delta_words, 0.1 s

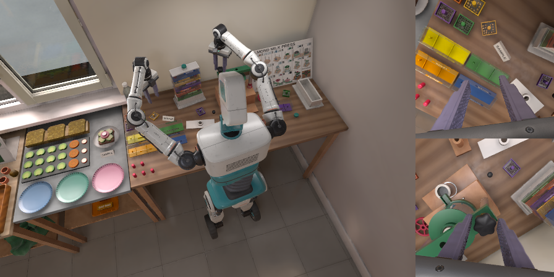R 20 1060 1200, 0 100 0, -88 0 48, 45. L -384 1083 1000, 0 100 0, 57 0 82, 53. Base. Camera 1391, -5 84 54, 100 5 0

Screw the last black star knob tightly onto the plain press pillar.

R ccw 26 L right 0 B500500500
